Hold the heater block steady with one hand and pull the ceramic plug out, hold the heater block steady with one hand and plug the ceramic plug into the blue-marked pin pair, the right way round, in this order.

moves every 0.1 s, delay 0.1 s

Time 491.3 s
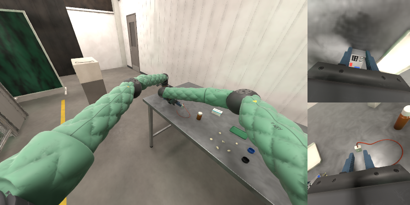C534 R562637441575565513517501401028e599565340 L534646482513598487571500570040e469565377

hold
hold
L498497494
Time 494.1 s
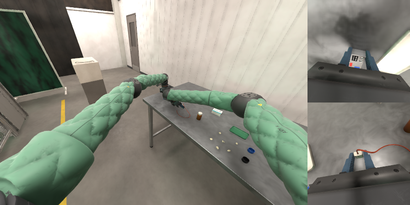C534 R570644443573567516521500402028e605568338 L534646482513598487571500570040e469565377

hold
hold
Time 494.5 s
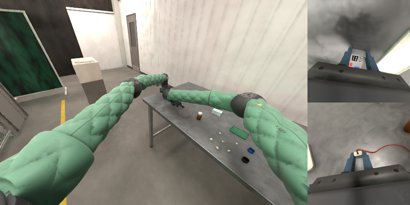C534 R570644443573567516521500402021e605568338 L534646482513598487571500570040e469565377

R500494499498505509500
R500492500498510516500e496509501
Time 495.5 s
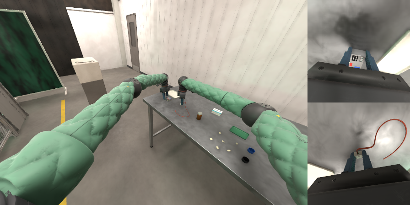C534 R568639447509600497473500404021e617578332 L534646482513598487571500570040e469565377

R492501510513519528500
R490502511515519528500
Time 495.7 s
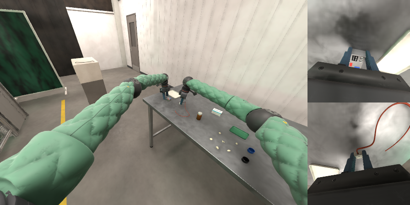C534 R566639449484598507457500410021e622583328 L534646482513598487571500570040e469565377

R489502513516519526500
R485504517517518524500e506541483
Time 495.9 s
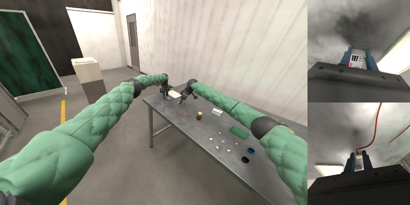C534 R564640451471594517448500415021e628591323 L534646482513598487571500570040e469565377

R482505520517517521500e497537490
R480506521513512514500
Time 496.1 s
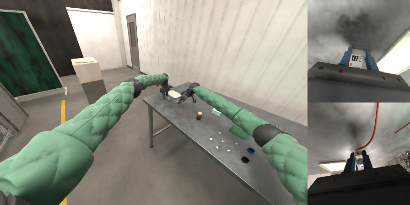C534 R561641455459585533437499422021e631599319 L534646482513598487571500570040e468565377

R479505521507506507500
R479504519503502502500
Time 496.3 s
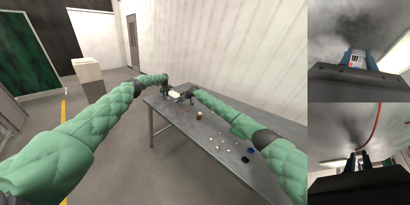C534 R557643461453575546429499429021e631604317 L534646482513598487571500570040e468565377

R483503516 L496497494
R487502511
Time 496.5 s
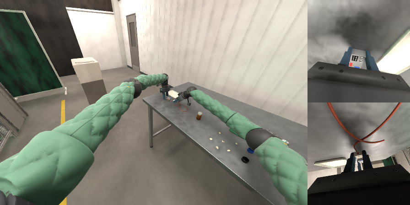C534 R553644465453575547429499430021e626605319 L534646482513598487571500570040e469565377

R491500507501500500500 L497497494
R496499503
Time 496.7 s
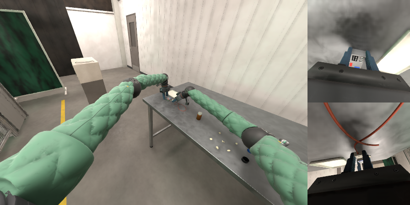C534 R551645467453575547429499430021e623605321 L534646482513598487571500570040e468564377

hold
hold
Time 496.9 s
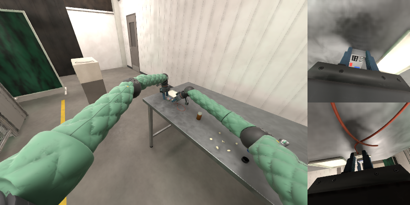C534 R550645468453574548429499430021e621606322 L534646482513598487571500570040e468565377

R499498499
hold
hold
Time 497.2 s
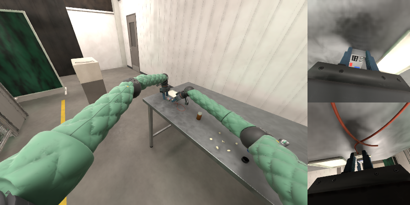C534 R550645468453574548428499430021e621606322 L534646482513598487571500570040e468565377

hold
R500499499501500500500
R499500499502500501500
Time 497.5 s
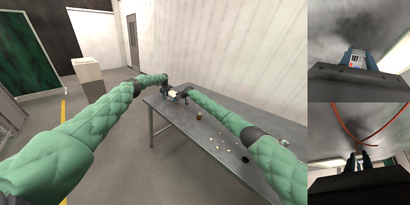C534 R550645468453574548428499430021e621606322 L534646482513598487571500570040e468565377

R498500500502500501500
R498499501
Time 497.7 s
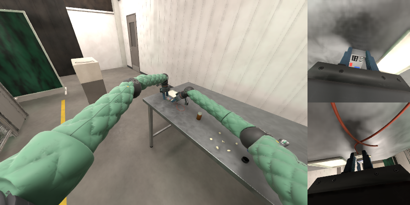C534 R550645468452573549429500430021e621606322 L534646482513598487571500570040e468565377

R497497502
R496497502
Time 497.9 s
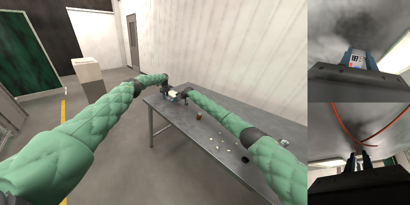C534 R549645469452573549429500430021e621607322 L534646482513598487571500570040e468565377

R495498503
R494498504 L500498493
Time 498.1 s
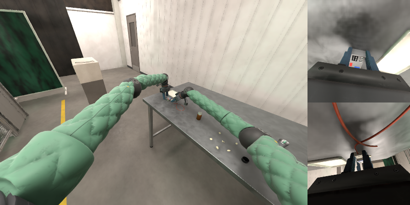C534 R549645469452573549429500430021e620606322 L534646482513598487571500570040e468565377

R494498504 L501498492
R493498504 L502498491
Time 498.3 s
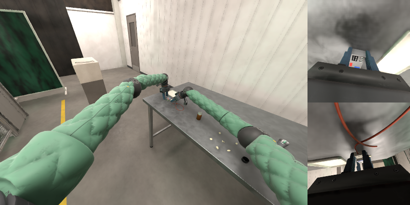C534 R548645470452573549429500430021e619606323 L534646482513598487571500570040e468565377

R493498504 L503498491
R493498504
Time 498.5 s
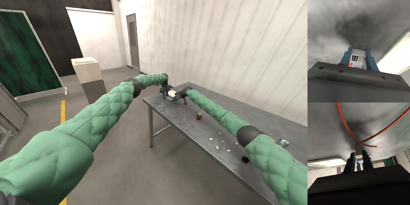C534 R548645471452573549429500430021e618606324 L533646483513598488571500571040e468564377

hold
R496498501
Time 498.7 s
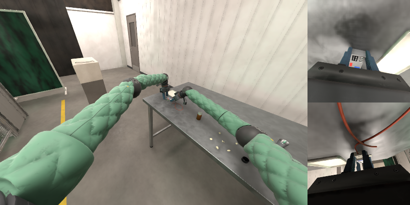C534 R547645471452573549429500430021e617606324 L534646483512598488571500571040e468564377

R499498498 L501498491
R501498496 L500498492
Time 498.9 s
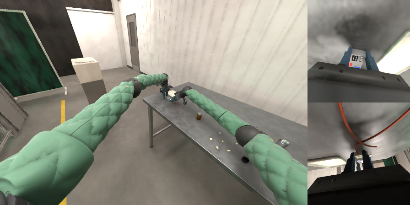C534 R547645471452573549429500430021e617606324 L534646483513598488571500571040e468564377

R501498496 L499498493
Re491499505
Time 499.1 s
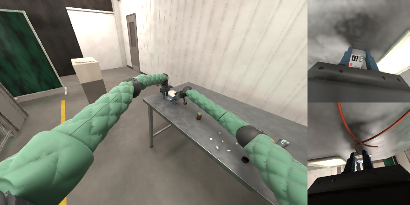C534 R547645471452573549428500430021e618606324 L534646482513598487571500570040e468564377

hold
hold
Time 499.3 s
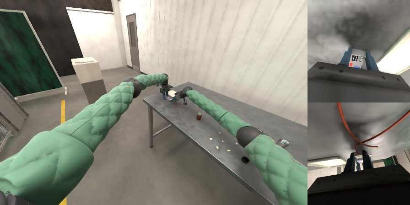C534 R547645471452573549428500430021e618606324 L534646482513598487571500570040e468565377

hold
hold
R500498498500499500514 L498497495500500500516
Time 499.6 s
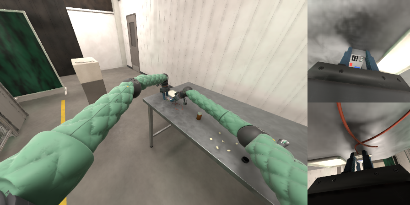C534 R548645471452573549428500430021e619605324 L534646482513598487571500570040e468565377

hold
R501498498
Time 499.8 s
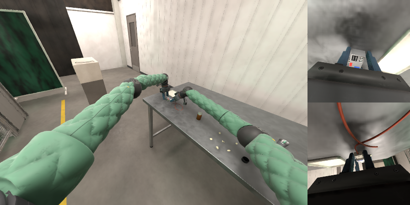C534 R547645471452573549429500430035e619605324 L534646482513598486572500570056e469565377

hold
R501495498 L497495494
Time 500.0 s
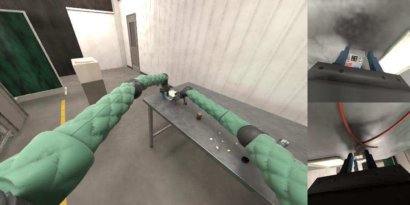C534 R548645470452573549429500430035e618605324 L534646482513598486571500570056e470566377

R501490497 L496490495
R503483495 L496484495
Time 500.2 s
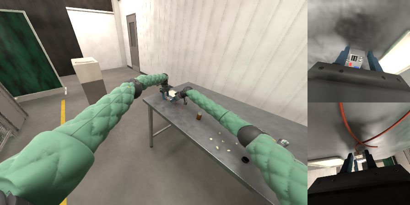C534 R548645470452573549429500430035e619605324 L534646482513598486571500570056e470565377

R506476493 L495477495
R509470490 L495472496
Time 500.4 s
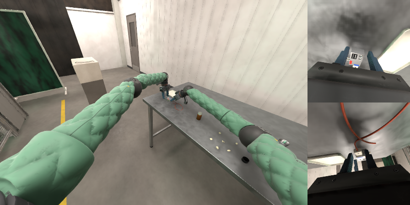C534 R548641469452573549429500430035e620604323 L534642483513598486571500570056e469564377

R511467488 L495468497
R513466486e511489497 L496466496
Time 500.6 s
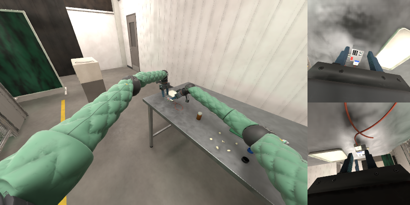C534 R550637468452573549429500430035e623603322 L533638483513598486571500570056e468561377

R515468484e513489496 L496466495
R512473486 L497471495
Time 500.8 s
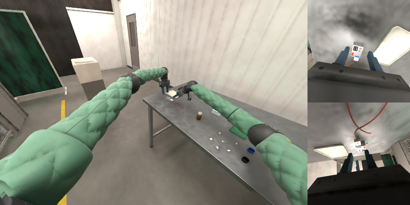C534 R553629465452573549429500430035e627600321 L532630484513598486571500570056e467558377

R508483490500500500500 L498480495
R503491495 L497491495
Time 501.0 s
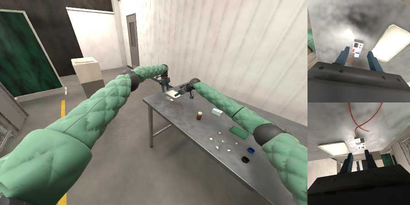C534 R556623462452573549429500430035e632598319 L532624484513598487571500570056e466554378

hold
L498498495501500500500
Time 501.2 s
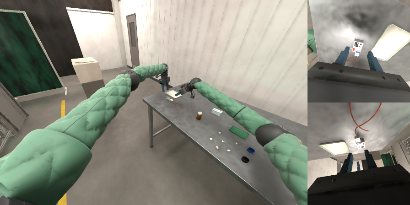C534 R556623462452573549429500430035e633597318 L532623484513598486571500570056e466554378

hold
hold
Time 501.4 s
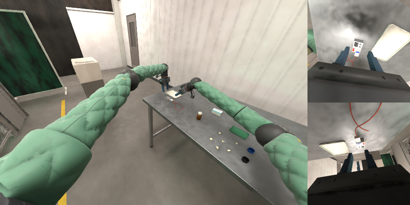C534 R556623462452573549429500430035e633597318 L532623484513598487571500570056e466553377

hold
R500498499
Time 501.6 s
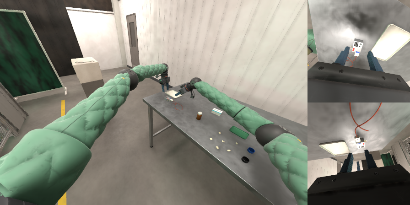C534 R556623462452573549429500430035e633597318 L532623484513598487571500570056e465553378

hold
hold
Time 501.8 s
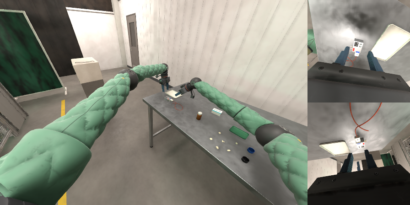C534 R556623462452573549429500430035e633597318 L532623484513598487571500570056e465553378

hold
hold
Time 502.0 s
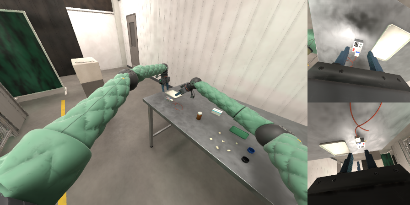C534 R556623462452573549429500430035e633597318 L532623484513598487571500570056e465553378

hold
hold
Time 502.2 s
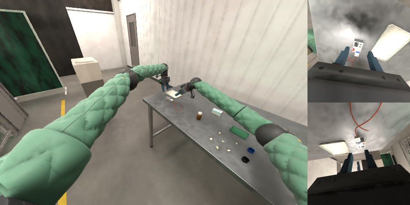C534 R556623462452573549429500430035e633597318 L532623484513598487571500570056e465553378

hold
hold
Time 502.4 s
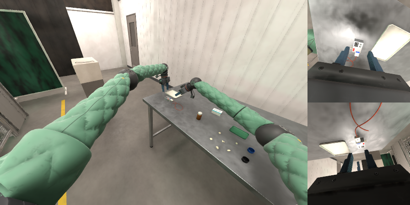C534 R556623462452573549429500430035e633597318 L532623484513598487571500570056e465553378

done
